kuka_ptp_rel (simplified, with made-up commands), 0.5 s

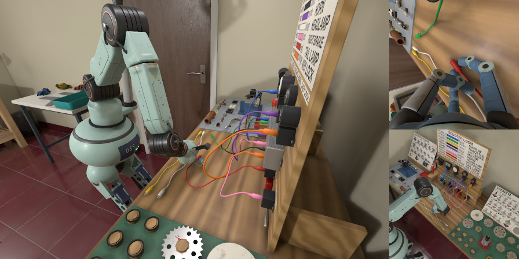R joints 22 42 113 -113 -55 -159, 421 8 838, 14 71 -69, -14 -67 -73, 27, tips 0 29 102, 16 8 146, -16 8 146. Torso joints 268. Base. Camera 658 -554 1305, -35 80 -48, 92 38 -4

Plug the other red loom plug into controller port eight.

PTP_REL {A1 -0.01, A2 -0.07, A3 0.09, A4 0.04, A5 0.03, A6 -0.05}
GRIP(7.7)
SET_index({index_x -18.5, index_y -23.1, index_z -11.1})
SET_middle({middle_x 20.4, middle_y -23.3, middle_z -10.7})
